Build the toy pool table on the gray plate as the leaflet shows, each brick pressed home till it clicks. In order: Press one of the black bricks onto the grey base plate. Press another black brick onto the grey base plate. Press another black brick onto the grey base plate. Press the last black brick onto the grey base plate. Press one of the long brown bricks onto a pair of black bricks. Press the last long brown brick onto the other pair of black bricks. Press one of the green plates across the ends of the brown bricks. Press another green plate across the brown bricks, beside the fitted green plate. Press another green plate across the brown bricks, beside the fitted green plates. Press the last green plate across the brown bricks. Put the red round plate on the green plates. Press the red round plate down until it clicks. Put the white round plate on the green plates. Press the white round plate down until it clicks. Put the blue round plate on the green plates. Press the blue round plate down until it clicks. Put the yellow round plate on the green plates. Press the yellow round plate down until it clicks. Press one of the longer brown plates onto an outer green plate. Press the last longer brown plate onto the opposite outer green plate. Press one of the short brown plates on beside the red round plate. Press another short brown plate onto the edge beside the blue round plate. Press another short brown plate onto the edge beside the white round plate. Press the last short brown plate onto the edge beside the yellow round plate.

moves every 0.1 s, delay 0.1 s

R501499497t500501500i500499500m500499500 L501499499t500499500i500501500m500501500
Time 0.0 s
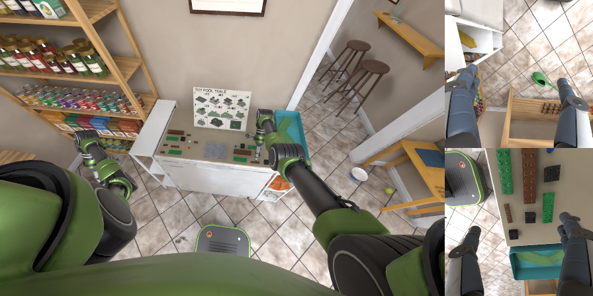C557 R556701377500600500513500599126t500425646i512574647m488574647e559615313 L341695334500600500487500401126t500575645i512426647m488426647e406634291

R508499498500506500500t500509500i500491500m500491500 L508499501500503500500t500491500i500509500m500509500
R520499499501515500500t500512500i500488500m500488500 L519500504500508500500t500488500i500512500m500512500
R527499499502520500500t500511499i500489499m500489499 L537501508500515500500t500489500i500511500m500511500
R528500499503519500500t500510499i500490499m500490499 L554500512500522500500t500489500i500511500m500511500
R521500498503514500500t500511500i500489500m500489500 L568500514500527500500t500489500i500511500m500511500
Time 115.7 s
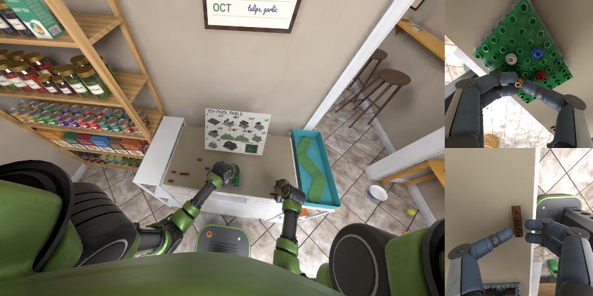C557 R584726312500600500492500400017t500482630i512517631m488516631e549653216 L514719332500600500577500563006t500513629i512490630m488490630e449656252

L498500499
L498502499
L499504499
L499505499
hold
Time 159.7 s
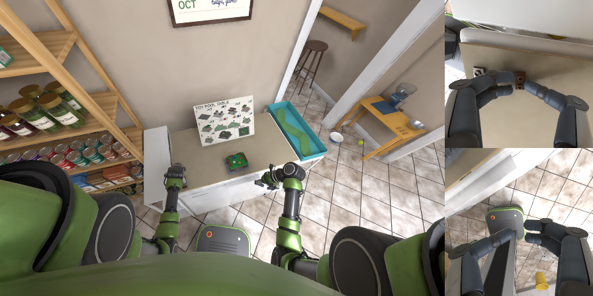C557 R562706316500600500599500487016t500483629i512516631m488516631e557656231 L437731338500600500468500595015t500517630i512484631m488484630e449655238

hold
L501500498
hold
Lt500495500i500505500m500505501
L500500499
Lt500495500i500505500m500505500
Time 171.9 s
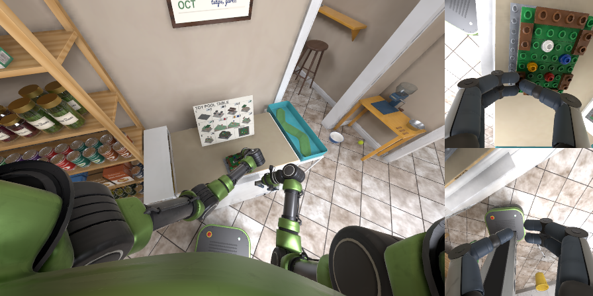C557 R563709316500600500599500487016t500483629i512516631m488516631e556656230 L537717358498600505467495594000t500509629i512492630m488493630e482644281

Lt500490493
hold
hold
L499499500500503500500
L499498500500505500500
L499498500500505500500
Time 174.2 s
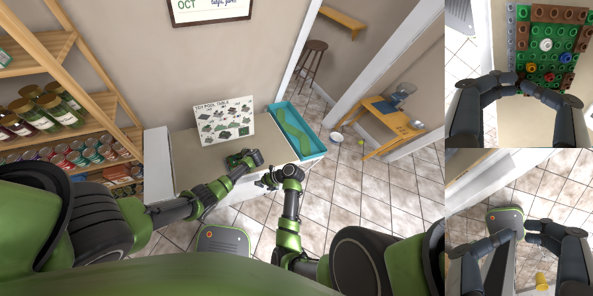C557 R562709316500600500599500487016t500483629i512516631m488516631e556656230 L536718358498600505472495596005t500511628i512489630m488490630e481644280

L480446480t500504501i500496500m500496500
L466447467t500511501i500489500m500489501
L456454456t500513500i500487500m500487500
L450468450i500490500m500490500
L450481450t500505500
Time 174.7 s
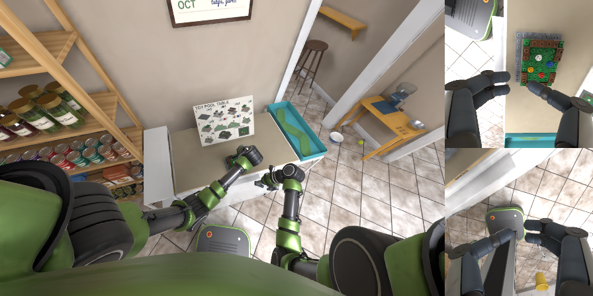C557 R562709316500600500599500487016t500483629i512516631m488516631e556656230 L527698349499600505472495596029t500524630i512477630m488477631e470651270

L457495458
L466503467
L479505480
hold
L496501496
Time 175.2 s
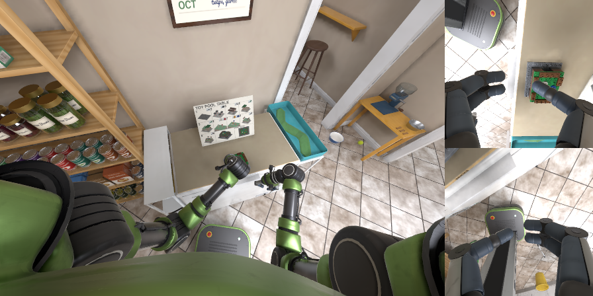C557 R563709316500600500599500487016t500483629i512516631m488516631e556656231 L512695333499600505472495596039t500529629i512472631m488472630e455655256

R500500499
hold
hold
hold
hold
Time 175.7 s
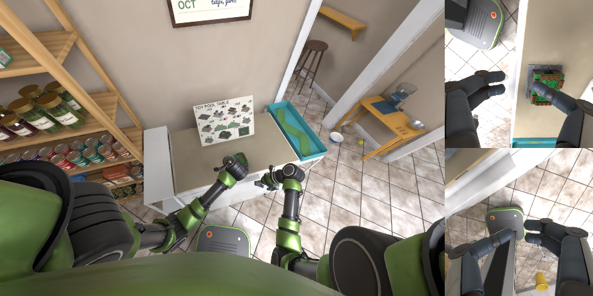C557 R562709316500600500599500487016t500483629i512516631m488516631e556656231 L510695332498600505472495596039t500529629i512472631m488472630e454656255

hold
hold
hold
hold
hold
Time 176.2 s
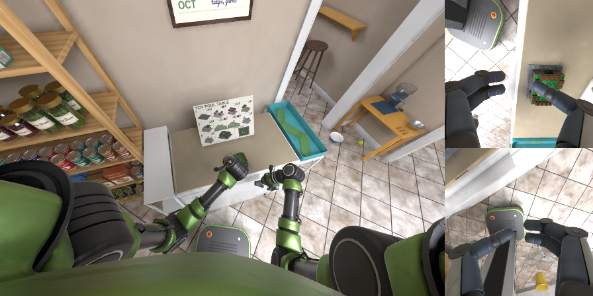C557 R562709316500600500599500487016t500483629i512516631m488516631e556656231 L510695332498600505472495596039t500529629i512472631m488472630e454656255

done
